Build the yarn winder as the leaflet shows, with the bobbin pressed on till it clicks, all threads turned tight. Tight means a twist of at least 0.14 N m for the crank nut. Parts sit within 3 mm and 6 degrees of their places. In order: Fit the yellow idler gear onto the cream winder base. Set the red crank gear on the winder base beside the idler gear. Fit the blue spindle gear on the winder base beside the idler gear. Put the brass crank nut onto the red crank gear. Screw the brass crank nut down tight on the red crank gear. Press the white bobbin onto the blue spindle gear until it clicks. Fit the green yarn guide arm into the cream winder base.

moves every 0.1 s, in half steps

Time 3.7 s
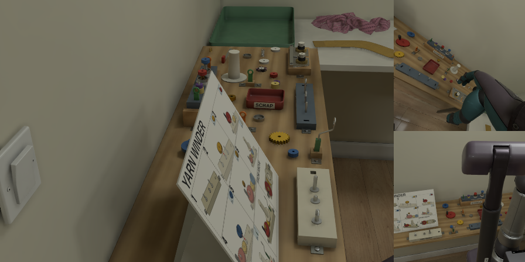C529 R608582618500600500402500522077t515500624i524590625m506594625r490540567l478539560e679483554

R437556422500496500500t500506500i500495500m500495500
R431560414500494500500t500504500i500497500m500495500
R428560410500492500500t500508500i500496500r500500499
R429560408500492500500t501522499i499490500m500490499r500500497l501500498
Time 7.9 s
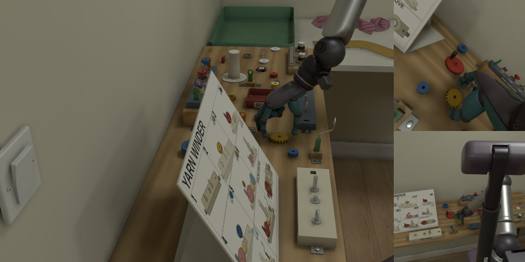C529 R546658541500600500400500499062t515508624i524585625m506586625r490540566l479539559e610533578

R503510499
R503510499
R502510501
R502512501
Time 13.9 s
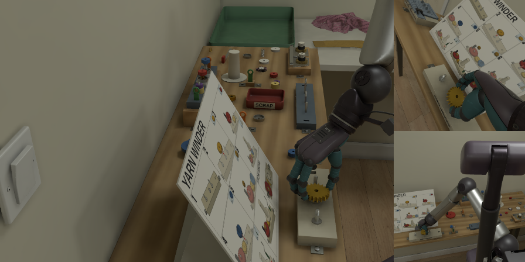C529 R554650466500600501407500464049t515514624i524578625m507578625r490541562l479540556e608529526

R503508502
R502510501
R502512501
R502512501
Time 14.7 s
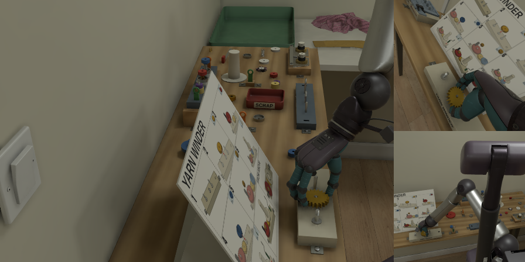C529 R554654466500600501407500463049t515514624i524579625m507578625r490541562l479540556e606532525

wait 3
Rt500502500i499498500
Rt500501500i500500501m500499500
Rt500498500i500502500m500502500
Rt500496500i500504500m500505500
R502500501t500493500i500507499m500508500r500500501l500500501
Rm500506500r500500502l500500502
Rt500497500i500503500l500499502
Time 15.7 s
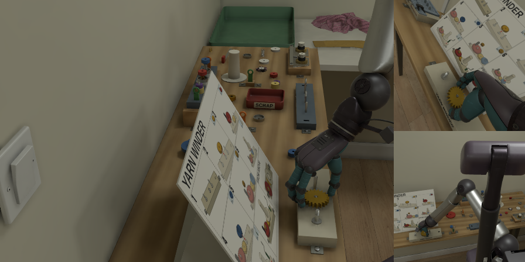C529 R554654466500600501407500463062t515508625i524586625m507585625r490541563l479540557e606532525

Rr500500502l500499502
Rr500500502
Rl500500501
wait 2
R501478505t500488500i500512500m500512501
R501456514t500484500i500516500m500517501
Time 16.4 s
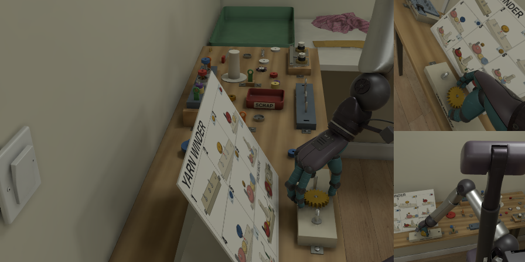C529 R554654466500600501407500463068t515505625i524589626m507588625r490541566l478539559e606532525

R496434542500502500500
R491426572500506500500
R483424597500510500500
R480428610500514500500
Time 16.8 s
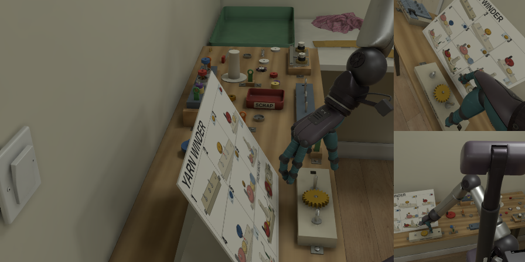C529 R552642475500600501406500466095t515492624i524602626m507603626r490541566l478539559e611521531

R475436615500516500500
R471444618500516500500e529456560
R461460622500518500500
R453474624497518501500
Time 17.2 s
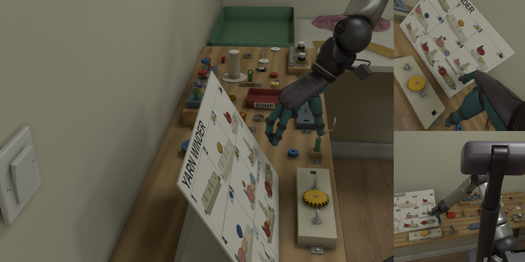C529 R547632495500600501403500475095t515492624i524602626m507603626r490541566l478539559e617513542

R444496620497518501500
R433510614499516502500
R423528603500516500500
R417540595500518500500
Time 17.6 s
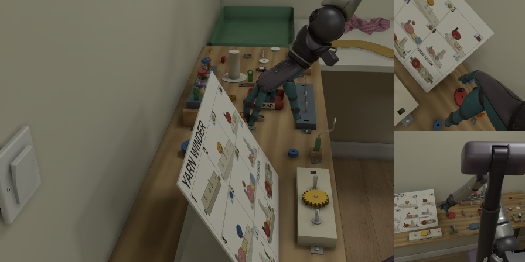C529 R536633514500600500401500485095t515492624i524602626m507603626r490541566l478539559e615515550

R413552583500518500500
R416564573499516502500
R434578556499512502500
R454584538
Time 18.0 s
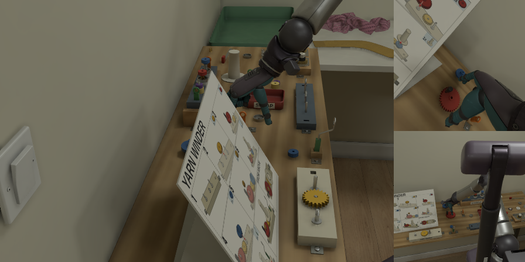C529 R521644527500600500400500495095t515492624i524602626m507603626r490541566l478539559e606529557

R476574520
R490554508
R499530502
hold
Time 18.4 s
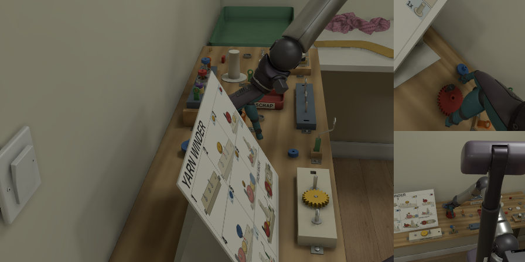C529 R518655530500600500400500496095t515492624i524602626m507603626r490541566l478539559e602538555

hold
hold
hold
R504502500500502500500
R507506500e498500480
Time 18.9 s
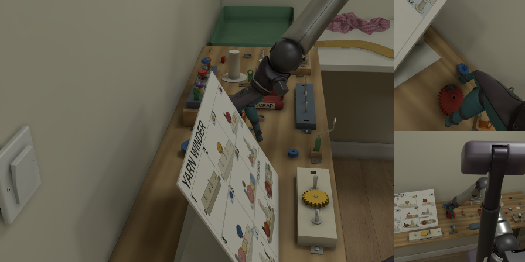C529 R518655530499600500400499496095t515492624i524602626m507603626r490541566l478539559e602538555

R508510498502502501500e497502475
R505510499e495506481
R504510500e496508491
R503512502e496510495
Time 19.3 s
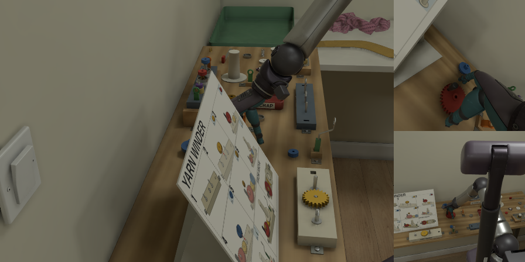C529 R518657529499600501400499497095t515492624i524602626m507603626r490541566l478539559e601538552

R503512502e495512497
R503512499e495512497
R503512502e495512497
R503510502e495512497
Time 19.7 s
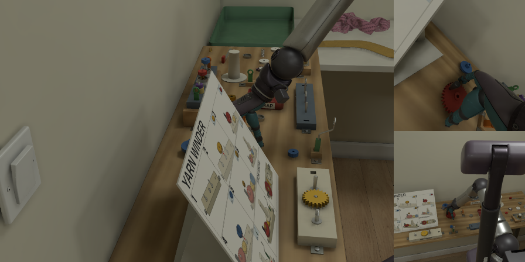C529 R518659529499600500400499497095t515492624i524602626m507603626r490541566l478539559e601540551

R503510502e496510495
R502510501
hold
R503498502m499500500
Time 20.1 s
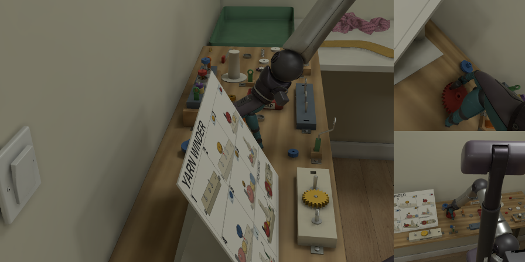C529 R518660529498600501400498497095t515492624i524602626m507601626r490541566l478539559e600541550

hold
R506498501m499502500
Rm500501499
Rm500501499
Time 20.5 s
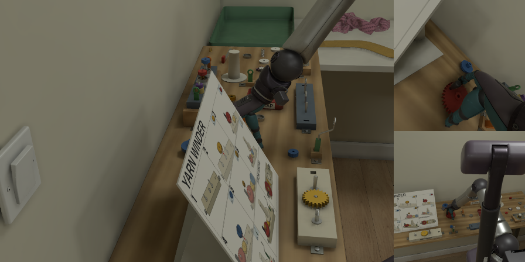C529 R518660529499600501400499497095t515492624i524602626m506602625r490541566l478539559e600541550

hold
Rt500510500i499493500m500491500
Rt500512500i499490500m500487501
Rt500511500i500490500m500487501
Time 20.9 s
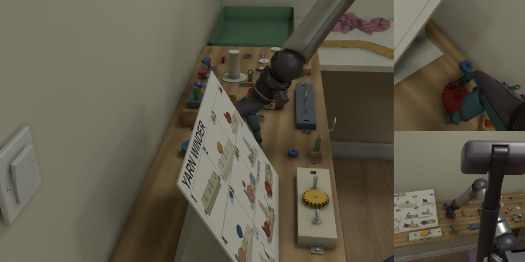C529 R518660529499600501400499497081t515499625i523595626m506595625r490541566l478539559e600540550

Rt500500499i500492499m500499500
Rt500504501i500502500m500499500
Rt500507501m500499500r500500497l501500498
Rt500510501i500501500m500496500
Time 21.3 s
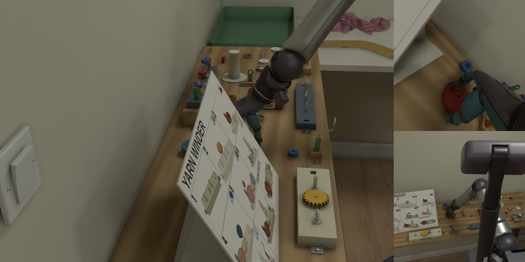C529 R518660529499600501400499497080t515500624i524595626m506594625r490541565l479539559e600540550

Ri500497500r500500497l501500497
Rm501494500r500500497
Rl500500498
Rr500500497l500501498
hold
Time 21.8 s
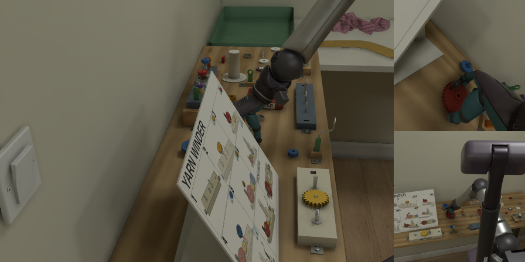C529 R518660529499600501400499497078t515501624i524594625m506594625r490541560l479540555e600540550

hold
Rr500501499l500500499
hold
R506500501
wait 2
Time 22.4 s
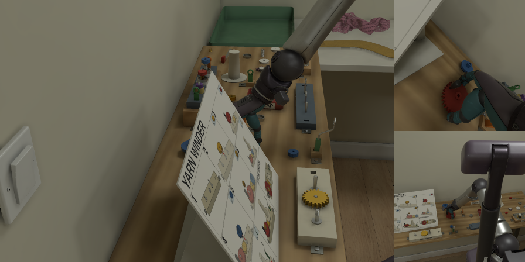C529 R519660529499600501400499497078t515501624i524594625m506594625r490541559l479540554e600540550

hold
R503490502
R506478501
R515456495
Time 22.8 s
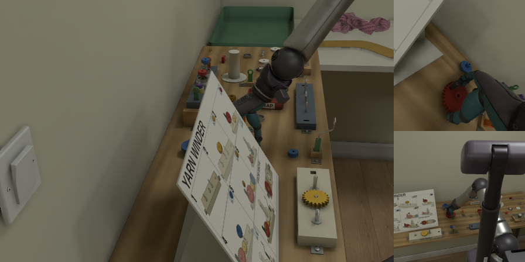C529 R519658529499600501400499497078t515501624i524594625m506594625r490541559l479540554e601539550

R526436488
R543418472500498500500
R555406459500496500500
R565402443500494500500
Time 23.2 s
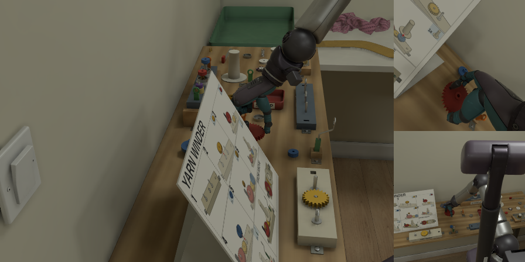C529 R525645524499600501400499495078t515501624i524594625m506594625r490541559l479540554e606528549

R569406432498494499500
R569418418498494499500
R568432408501494498500
R562448397501494498500
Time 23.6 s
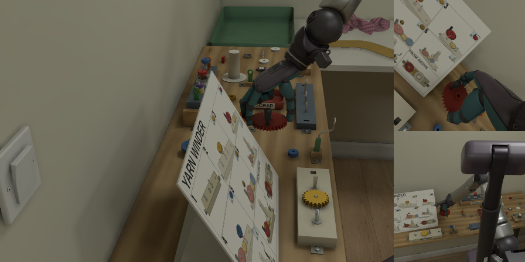C529 R536631510499600500400499492078t515501624i524594625m506594625r490541559l479540554e615515545

R558460388500492500500
R553474382500492500500
R548484377500492500500
R543496374t501507501m499494500
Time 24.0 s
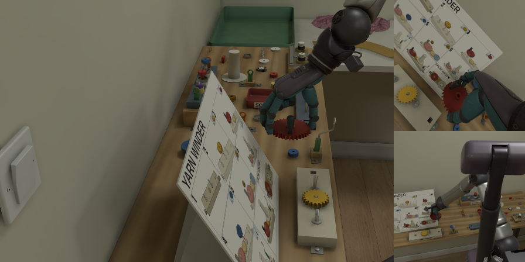C529 R545627489499600501401499488078t515501624i524594625m506594625r490541559l479540554e618511538

R539506374498494499500
R533516373498494499500
R527524374500492500500
R522536375500492500500e484552422
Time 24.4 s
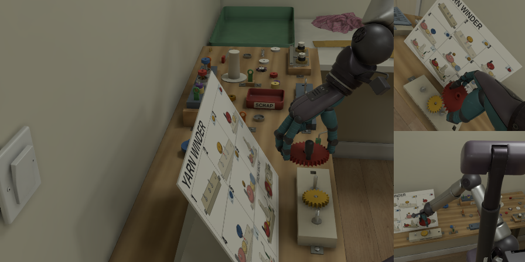C529 R550630467500600500401500484078t516500625i524594625m505594625r490541559l479540554e616516527

R518546382e483560420
R512560402499496502500
R511566425
R505562456499498502500
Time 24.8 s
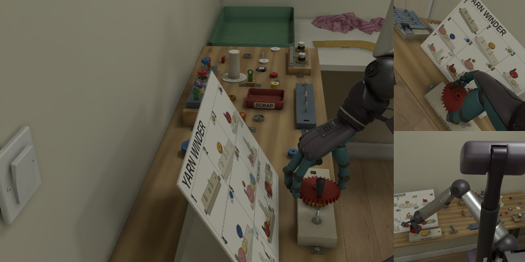C529 R552640451500600500402500482078t516500625i524594625m505593625r490541559l479540554e613526515

R504546479
R503526495t499508500m501495499
hold
hold
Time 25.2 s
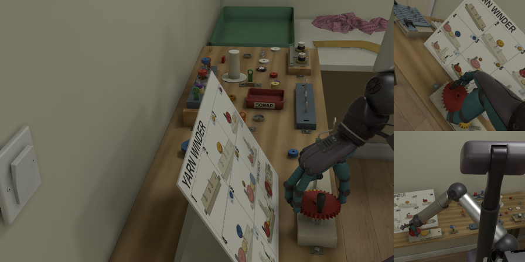C529 R552645449499600500402499481078t516501624i524594625m506594625r490541559l479540554e612531511

hold
hold
hold
hold
R501496503
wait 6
R502500501
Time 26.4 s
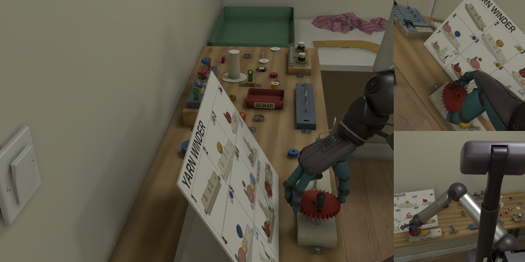C529 R552645449499600500402499481078t516501624i524594625m506594625r490541559l479540554e612531511

R503504502496498500500
R504506500
R503506502
R503506502
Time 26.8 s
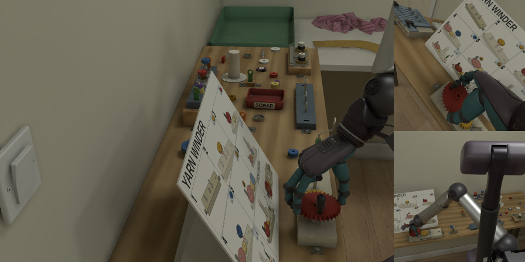C529 R552646449499600498402499480078t516501624i524594625m506594625r490541559l479540554e612532511

R502504501
R502506501
R502508501
R503510502
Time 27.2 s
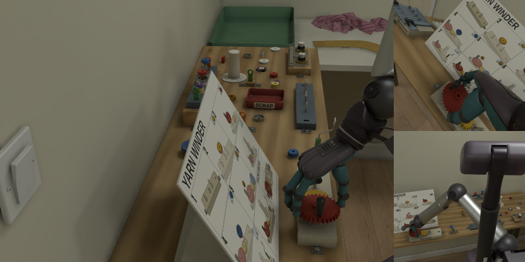C529 R552648449499600498402499480078t516501624i524594625m506594625r490541559l479540554e611533511

R503510502
R503510502
R502510501
R502512501
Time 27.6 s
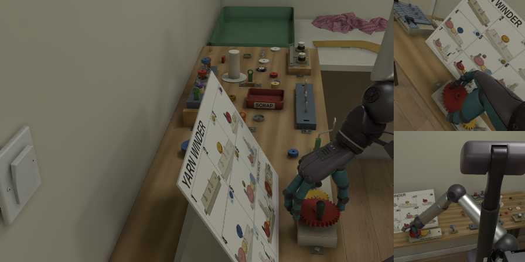C529 R552650449499600498402499480078t516501624i524594625m506594625r490541559l479540554e611534510

R502512501
R503512502
R503510502
R503510502
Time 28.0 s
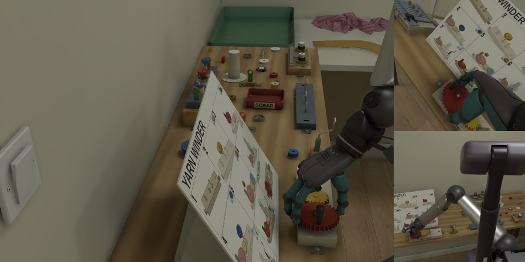C529 R552653449499600498402499480078t516501624i524594625m506594625r490541559l479540554e611536509

R502510501
R502508501
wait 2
R503500502
hold
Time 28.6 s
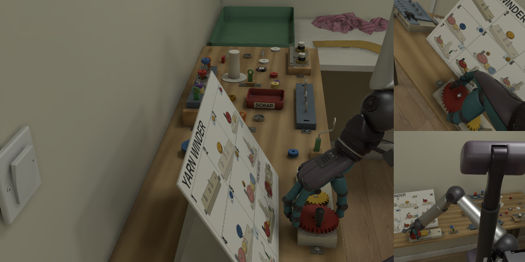C529 R552654449499600498402499480078t516500624i524594625m506594625r490541559l479540554e610537509

hold
Rt500504500i500499500m500497500
Rt500501500i500500501m500500501
Rt500498500i500502500m500502500
Rt500496500i500504500m500504500
Rt500491500i500508500m500508500r500500502l500500502
Rt500493500i500506500r500498503l500499504
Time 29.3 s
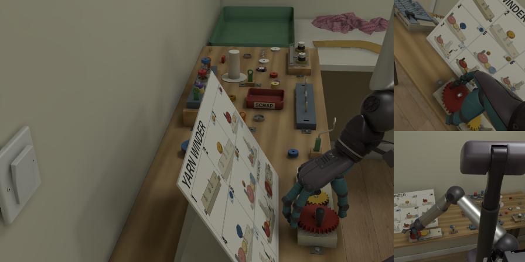C529 R552654449499600498402499480092t515493624i524601625m506600625r490541560l478540554e610537509

Rm500504500r500498503
Rr500498503l501499504
Rr500500502l500500502
Rt500501500r500500502
Rl500500501
Rr500500502
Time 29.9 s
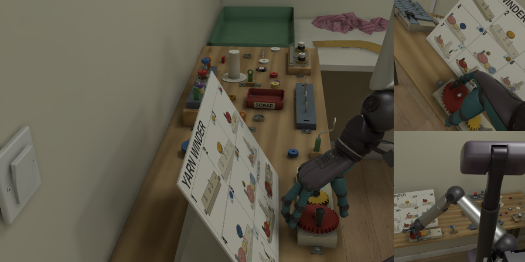C529 R552654449499600498402499480095t515492624i524602625m506602625r490539565l478539559e610537509

hold
Rr500501501
R503486502
R503464502
R504430505
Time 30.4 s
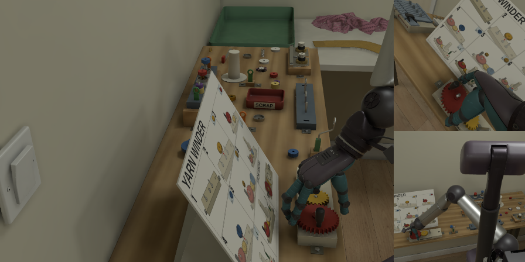C529 R552651449499600498402499480095t515492624i524602625m506602625r490540566l479539560e611536509

R504400512
R509378524
R513370541
R520370556
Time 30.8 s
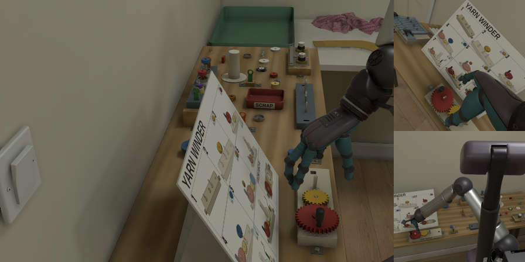C529 R553631453499600498402499480095t515492624i524602625m506602625r490540566l479539560e615523517

R523378570
R527392587e557412576
R531412603e561418577
R533446611e558432566
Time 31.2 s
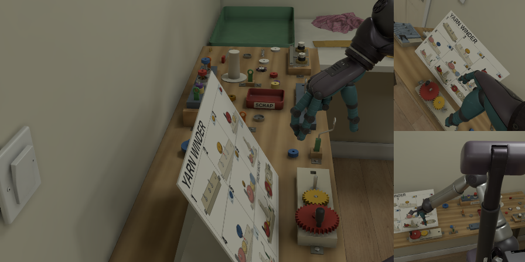C529 R557614468499600498402499480095t515492624i524602625m506602625r490540566l479539560e624507530

R534488610
R529522588
R520536556
R511530528
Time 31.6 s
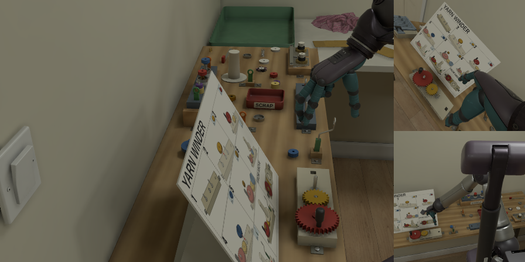C529 R562616482499600498402499480095t515492624i524602625m506602625r490540566l479539560e630501537

R505518510
hold
hold
hold
hold
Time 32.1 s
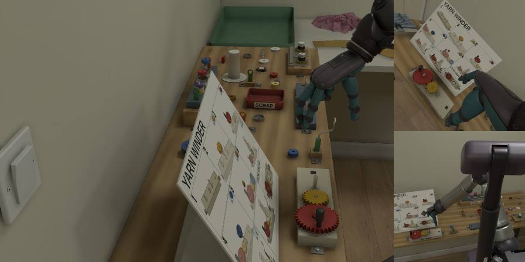C529 R562618483499600498402499480095t515492624i524602625m506602625r490540566l479539560e629501536

B505496501
B514489503
B526480505
B536473507
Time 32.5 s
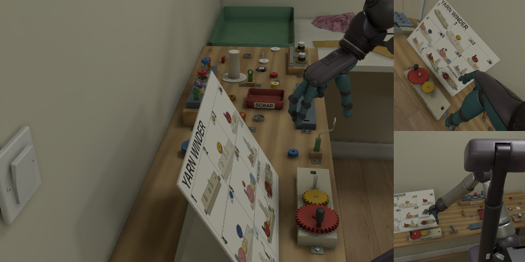C529 R557618488499600498402499479095t515492624i524602625m506602625r490540566l479539560e625501541

B544466509
B549462510
B552460511
B553459511
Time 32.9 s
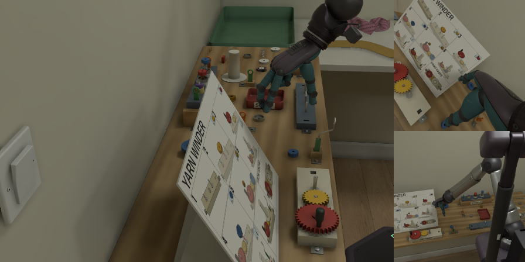C529 R542618504499600498403499476095t515492624i524602625m506602625r490540566l479539560e610501557

B552460511
B549463510
B543467508
B536473507
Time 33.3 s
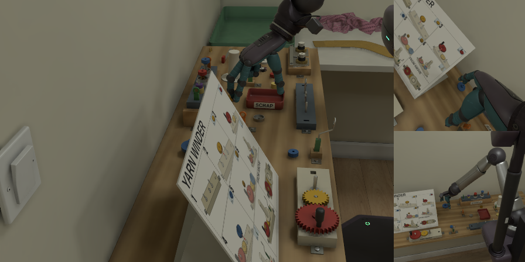C529 R527618518500600498403499474095t515492624i524602625m506602625r490540566l479539560e593501574

B526479505
B516488504
hold
hold
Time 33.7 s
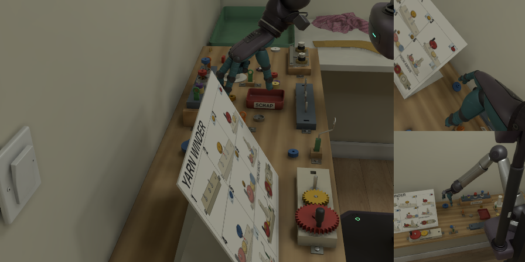C529 R523618522500600498404499473095t515492624i524602625m506602625r490540566l479539560e586501581

hold
hold
hold
hold
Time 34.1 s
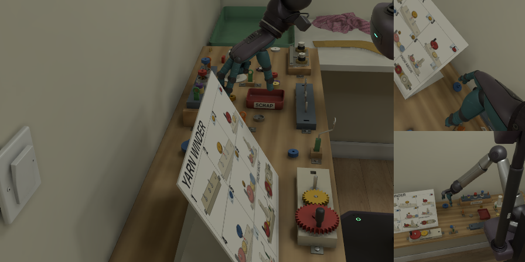C529 R523618522500600498404499473095t515492624i524602625m506602625r490540566l479539560e586501580

hold
hold
R486490503t500510500i499493500m500491500
R465484507t500513500i499490500m500487500
R432484512500502500500i500490499m500488500
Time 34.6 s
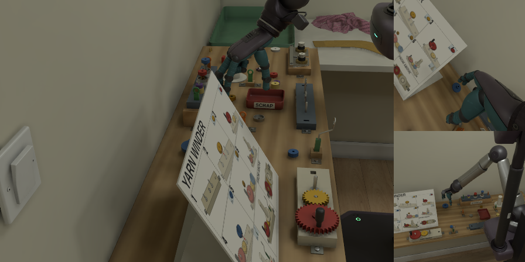C529 R521617522500600498404499473080t516500624i523595626m506595625r490540566l479539560e586502581

R405492517500504500500i500497499m500495500
R388508519500504500500i500496500m500498500
R383526520502506501500
R395552516502506501500
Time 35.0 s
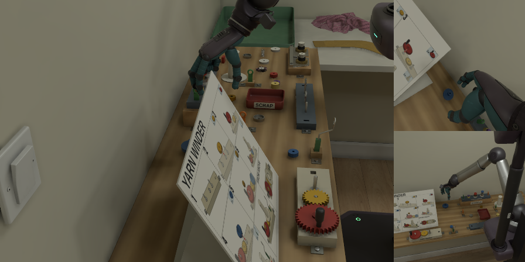C529 R503618525500600499403500475069t515505624i523589625m506589625r490540566l479539560e576510585

R412576514502506501500
R438600509499506502500e445580467
R460614508501506503500e456578452
R481614505e468570445
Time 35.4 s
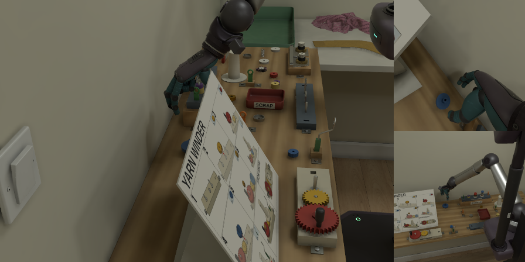C529 R490633527500600499402500479068t515505624i523589626m506589625r490540566l479539560e566523582

R495602501e474562449
R501578503500502500500e482548461
R503552502e489534472
R503528502e493520484
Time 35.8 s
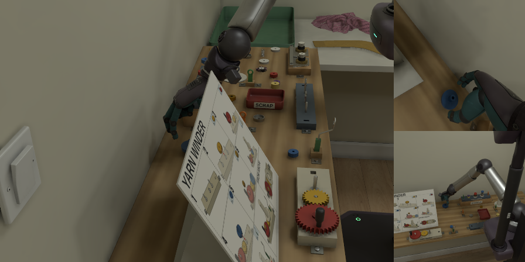C529 R489649527500600500402500480068t515505624i523589626m506589625r490540566l479539560e562532575

Re497510493
R502500501
hold
hold
hold
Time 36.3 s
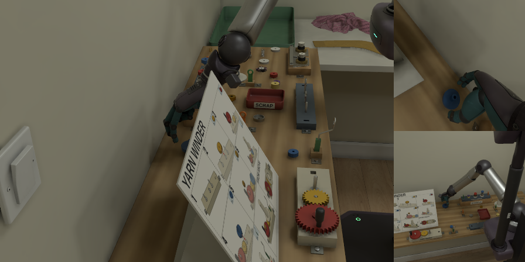C529 R489650527500600500402500480068t515505624i523589626m506589625r490540566l479539560e562533574

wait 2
R503510502
R502524501499500502500
R502532501
R502532501
